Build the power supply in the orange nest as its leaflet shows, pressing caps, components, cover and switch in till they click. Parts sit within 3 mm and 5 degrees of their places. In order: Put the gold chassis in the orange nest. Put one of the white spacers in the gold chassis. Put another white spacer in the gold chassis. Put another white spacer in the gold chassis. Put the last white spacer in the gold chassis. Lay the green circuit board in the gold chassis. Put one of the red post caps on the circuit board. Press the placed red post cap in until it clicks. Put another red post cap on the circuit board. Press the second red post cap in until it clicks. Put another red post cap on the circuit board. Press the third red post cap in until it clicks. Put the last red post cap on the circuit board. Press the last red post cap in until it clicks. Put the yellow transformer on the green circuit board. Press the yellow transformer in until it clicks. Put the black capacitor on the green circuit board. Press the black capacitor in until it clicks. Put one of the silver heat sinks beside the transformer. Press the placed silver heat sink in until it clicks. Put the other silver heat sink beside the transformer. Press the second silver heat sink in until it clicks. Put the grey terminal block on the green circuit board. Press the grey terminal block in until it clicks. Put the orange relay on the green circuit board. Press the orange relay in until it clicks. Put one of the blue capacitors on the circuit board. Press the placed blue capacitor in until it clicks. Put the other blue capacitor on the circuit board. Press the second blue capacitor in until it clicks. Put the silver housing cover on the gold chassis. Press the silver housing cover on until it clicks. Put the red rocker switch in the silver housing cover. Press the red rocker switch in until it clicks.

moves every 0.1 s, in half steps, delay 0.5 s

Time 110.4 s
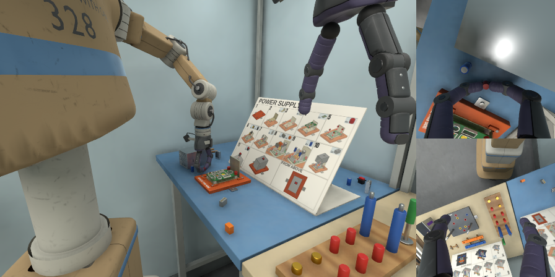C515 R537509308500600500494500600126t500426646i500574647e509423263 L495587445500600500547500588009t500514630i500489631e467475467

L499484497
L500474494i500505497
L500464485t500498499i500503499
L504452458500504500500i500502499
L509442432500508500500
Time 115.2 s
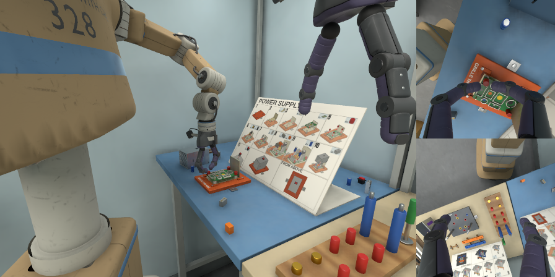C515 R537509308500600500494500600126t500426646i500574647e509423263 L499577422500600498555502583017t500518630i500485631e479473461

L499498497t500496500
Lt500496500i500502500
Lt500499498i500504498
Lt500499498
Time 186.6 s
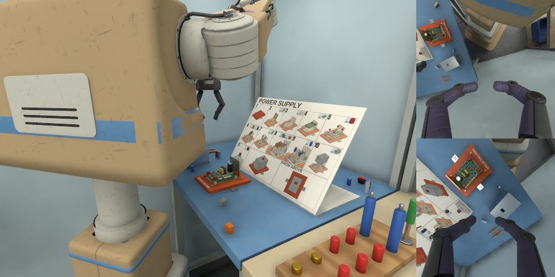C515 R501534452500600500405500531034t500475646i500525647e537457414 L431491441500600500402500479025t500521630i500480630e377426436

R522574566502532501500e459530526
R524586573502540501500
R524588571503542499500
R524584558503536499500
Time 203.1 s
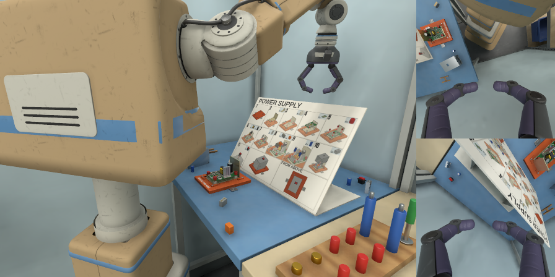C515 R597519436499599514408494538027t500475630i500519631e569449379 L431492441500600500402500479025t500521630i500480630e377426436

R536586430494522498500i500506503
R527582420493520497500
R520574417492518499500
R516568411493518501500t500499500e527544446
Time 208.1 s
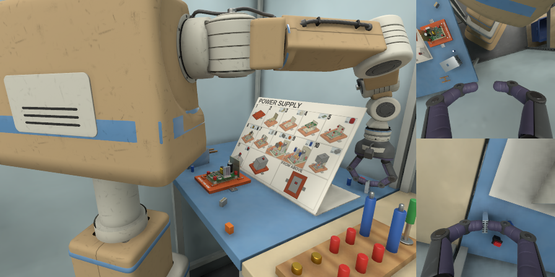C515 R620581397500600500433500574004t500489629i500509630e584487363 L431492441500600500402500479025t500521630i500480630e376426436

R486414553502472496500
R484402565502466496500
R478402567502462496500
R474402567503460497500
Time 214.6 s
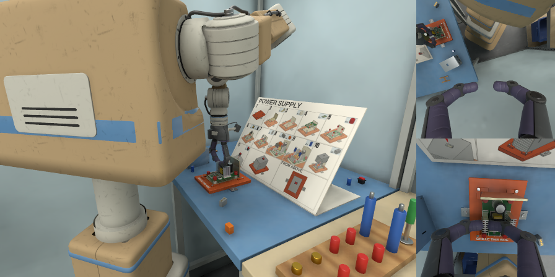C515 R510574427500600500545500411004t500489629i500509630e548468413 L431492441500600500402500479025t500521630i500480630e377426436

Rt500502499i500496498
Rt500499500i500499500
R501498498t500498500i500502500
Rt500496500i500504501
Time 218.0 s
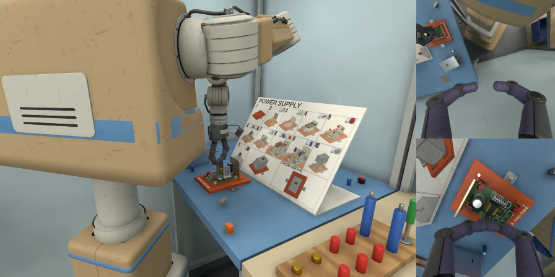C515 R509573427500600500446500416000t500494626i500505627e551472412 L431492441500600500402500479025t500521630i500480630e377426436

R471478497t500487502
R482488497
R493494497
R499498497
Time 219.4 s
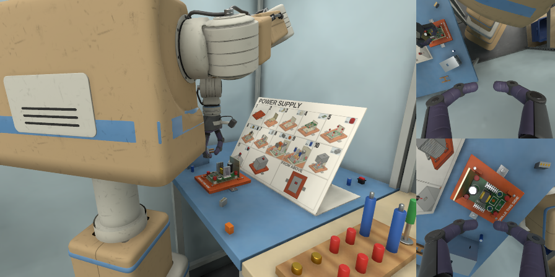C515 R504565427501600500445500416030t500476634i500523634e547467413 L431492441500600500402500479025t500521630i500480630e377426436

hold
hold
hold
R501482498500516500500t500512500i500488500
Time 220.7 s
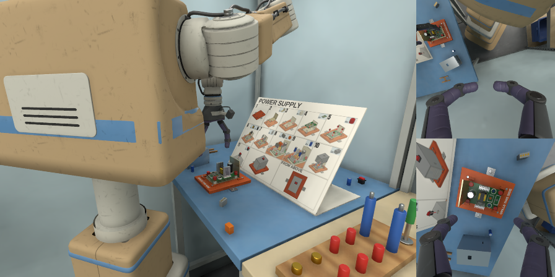C515 R506555427500600499417499444101t500440646i500558647e550460408 L431492441500600500402500479025t500521630i500480630e377426436

Rt500508500i500488500
Rt500508500i500488500 B499500499
Rt500508500i500488500 B496501490
Rt500511500i500488500 B490502475
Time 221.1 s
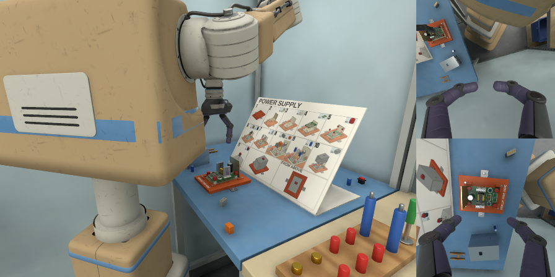C515 R506552426500600499413499451079t500448646i500544647e550459408 L431492441500600500402500479025t500521630i500480630e377426436

Rt500512500i500493500 B482503458
R500496496t500512500i500494500 B476504445
Rt500512500i500496500 B472505435
Rt500501499i500497499 B471505432
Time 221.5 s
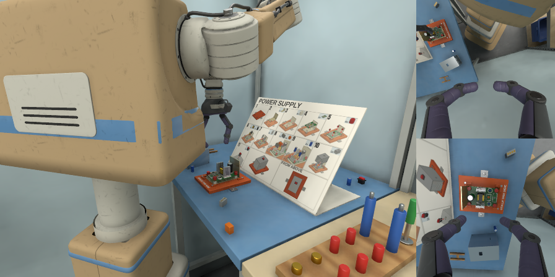C515 R506552426500600498412499452057t500458646i500531647e550459406 L431492441500600500402500479025t500521630i500480630e377426436

Rt500513496i500478492 B471505430
Rt500505500i500499500 B473505437
Rt500519494i500477490 B477504446
Rt500499502i500510503 B482503457
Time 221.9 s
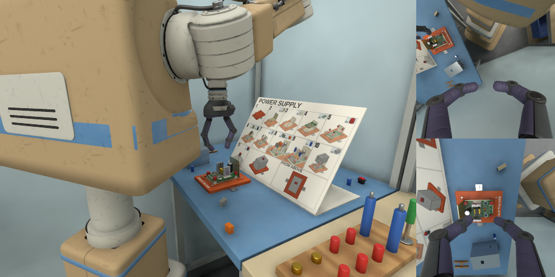C515 R509552410500600499407499464034t500471646i500522647e550458381 L437492435500600500400500492025t500521630i500480630e383425437

B489502473
hold
hold
hold
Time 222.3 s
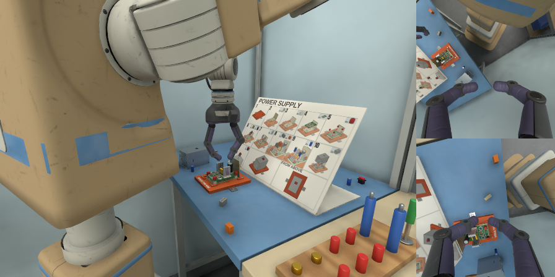C515 R510552386499600499402499482012t500482645i500511644e545459351 L444492424500600500401500511025t500521630i500480630e392426437

hold
hold
R498514504500518500500
R499532513500538500500
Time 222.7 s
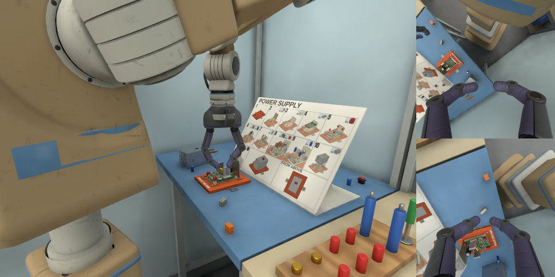C515 R509552378499600499401499489020t500481646i500518646e543459344 L446492421500600500402500518025t500521630i500480630e394426437

R500546520501560498500
R499554523503576499500
R499560519503580499500
R499560513503572497500
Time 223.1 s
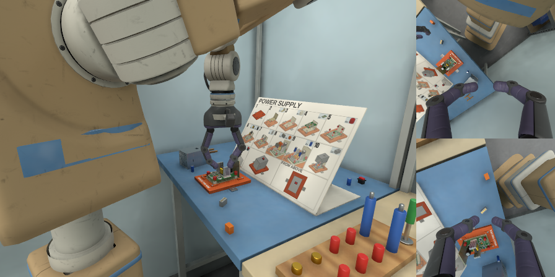C515 R509552379499600499400499490022t500480646i500519646e543460345 L446492421500600500402500518025t500521630i500480630e394426437

R498546506501544498500e495536517
R497530501501516498500
R498514499
R498504499502500501500
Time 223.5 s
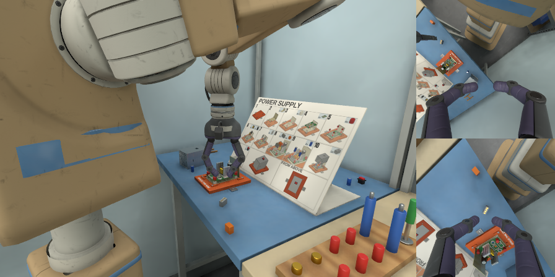C515 R510561383499600499404499529022t500480646i500519646e543467349 L446492421500600500402500518025t500521630i500480630e394426437

hold
hold
R499496497
hold
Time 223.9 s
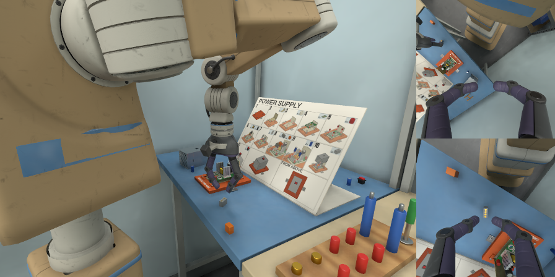C515 R510573385501600499420501560022t500480646i500519646e542475353 L446492421500600500402500518025t500521630i500480630e394425437

hold
hold
hold
R501504498
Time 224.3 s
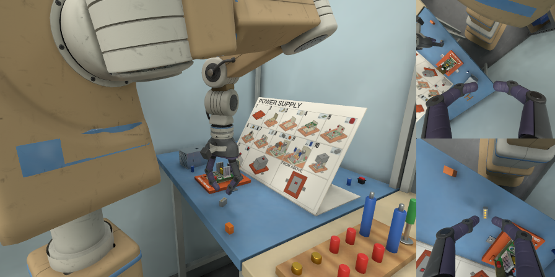C515 R510573385500600500420500560022t500480646i500519646e542476352 L446492421500600500402500518025t500521630i500480630e394426437

R501512498500502500500
R499522497
R498528499
R498526499
R498522499t500505500i500496501
R499516497
R499510497t500505500i500496500
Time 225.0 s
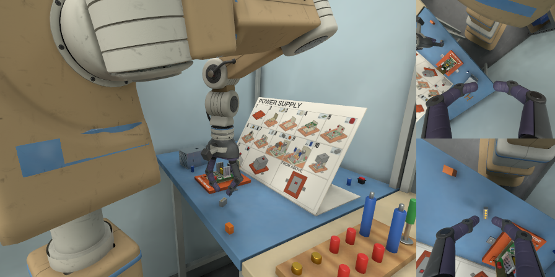C515 R510575385500600500420500560022t500480646i500519646e542478353 L446492421500600500402500518025t500521630i500480630e394426437

R499504497t500505500i500494500
Rt500505500i500494500
Rt500505500
Rt500501500i500498499
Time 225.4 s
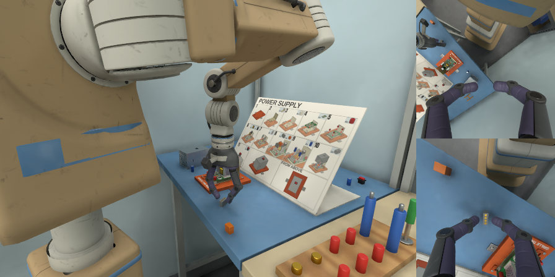C515 R510580385500600500420500560021t500481646i500519646e542481353 L446492421500600500402500518025t500521630i500480630e394426437

Rt500504498i500493497
R498498499t500507496i500488494
R498500499t500509496i500486494
Ri500487494
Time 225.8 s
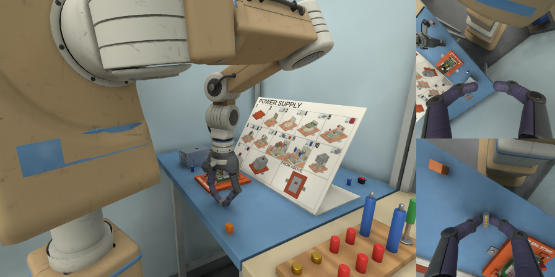C515 R510582385500600500420500560008t500488646i500513647e542483354 L446492421500600500402500518025t500521630i500480630e394426437

R499500497
hold
hold
R499492497
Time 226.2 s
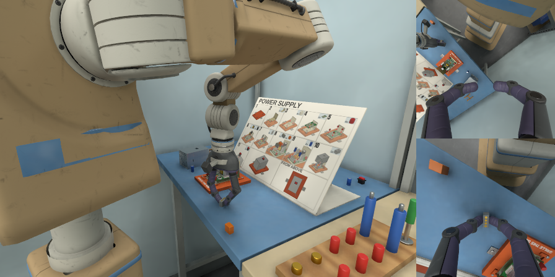C515 R510582385500600500420500560007t500489646i500512647e542483354 L446492421500600500402500518025t500521630i500480630e394426437

R498484499
R494470504500492500500
R491460511500482500500
R479450535500458500500
R469448559500432500500e453454539
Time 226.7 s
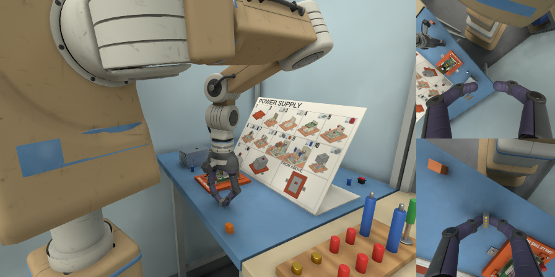C515 R510582385500600500420500560006t500489646i500511646e542483354 L446492421500600500402500518025t500521630i500480630e394426437

R469456574501418498500e439458548
R472468582500414500500e434470548
R480482583500416500500
R487490583502420501500
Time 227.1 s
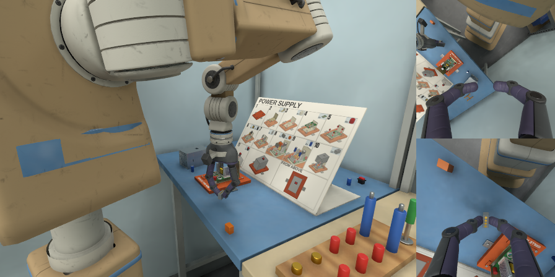C515 R508574388500600500412500547006t500489646i500511646e540477355 L446492421500600500402500518025t500521630i500480630e394426437

R496500572503436499500
R500512552503458499500
R503520525502478501500
R502520505
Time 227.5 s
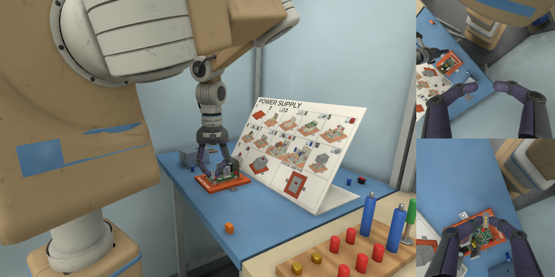C515 R503568405500600499401500489006t500489646i500511646e527470365 L446492421500600500402500518025t500521630i500480630e394426437

R502514496501498498500
hold
R499498497
hold
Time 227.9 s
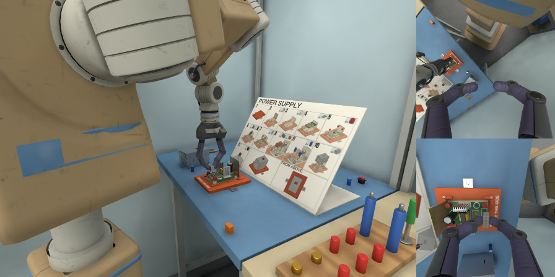C515 R502570417500600500410500456006t500489646i500511646e518472371 L446492421500600500402500518025t500521630i500480630e394426437

hold
hold
hold
R502496494
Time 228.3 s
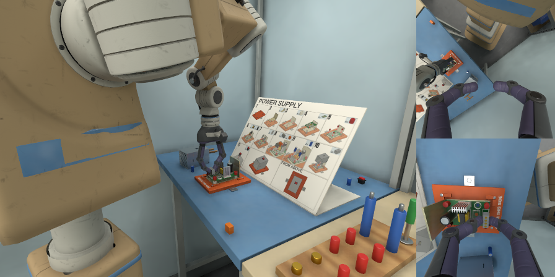C515 R502572417501600500411500455006t500489646i500511646e517474372 L446492421500600500402500518025t500521630i500480630e394426437

hold
hold
R499498497
hold
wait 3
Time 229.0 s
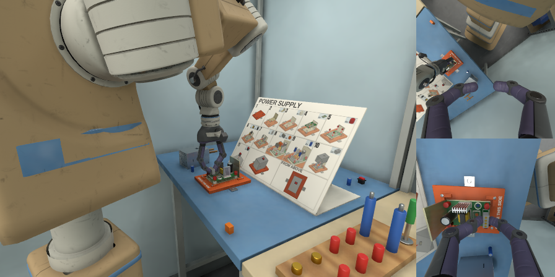C515 R503572417501600500411500455006t500489646i500511646e518474372 L446492421500600500402500518025t500521630i500480630e394426437

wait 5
R501504498
R501508498500498500500
R499508497
R500508496
R500506496
R499506497
R499504497
R499502497e506516500
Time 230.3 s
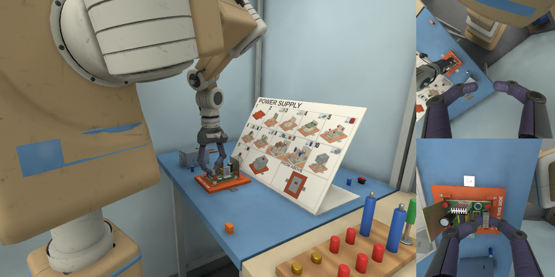C515 R503573417501600500411500454006t500489646i500511646e517475372 L446492421500600500402500518025t500521630i500480630e394426437

hold
hold
R500500496
hold
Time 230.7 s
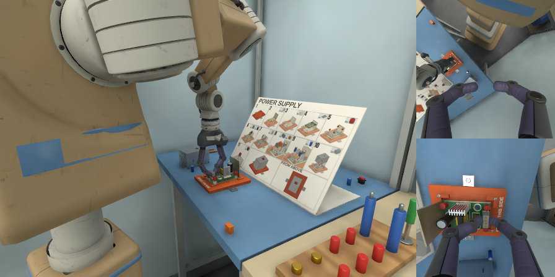C515 R503575417501600500411500454006t500489646i500511646e517476372 L446492421500600500402500518025t500521630i500480630e394426437

Rt500507498i500491497
Rt500502499i500497499
R500498496t500499500i500501500
Rt500496500i500503500
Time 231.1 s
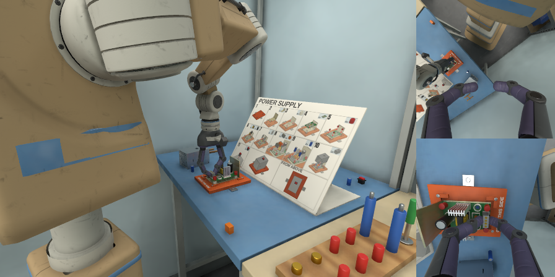C515 R503575417501600500411501454006t500489646i500511646e518478372 L446492421500600500402500518025t500521630i500480630e394425437

R499496497
R499486497
R499474497502500501500t500498500
R500474496i500501500
R499480497t500504500i500495500
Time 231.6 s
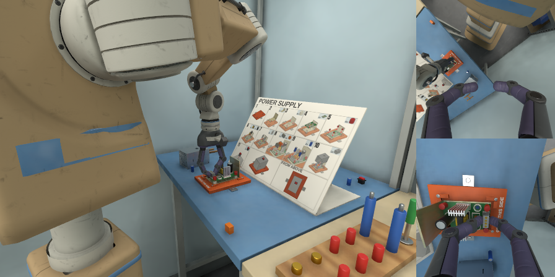C515 R503576417501600500411500454009t500487646i500513647e518478372 L446492421500600500402500518025t500521630i500480630e394426437

hold
R499498497
Rt500504500i500495500
Rt500504500i500495500
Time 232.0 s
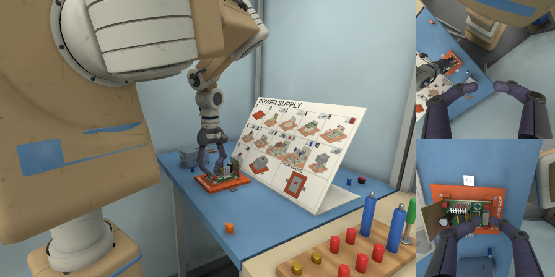C515 R503572417500600500411500454014t500484646i500515647e519475371 L446492421500600500402500518025t500521630i500480630e394425437

Rt500504500i500495500
Rt500504500i500496500
Rt500505498i500492496
Rt500519490i500471483
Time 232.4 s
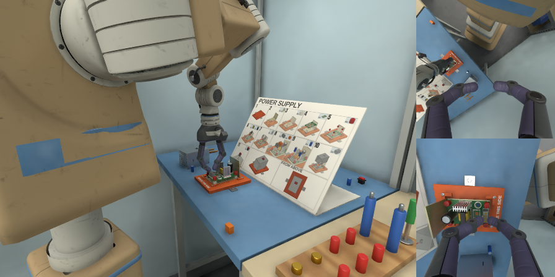C515 R502571417500600500411500454005t500489646i500510647e519475371 L446492421500600500402500518025t500521630i500480630e394425437

Rt500524486i500465476
R499502497t500517491i500474485
R499506497t500509495i500485492
R500510496t500502498i500495497
R500512496t500500499i500498499
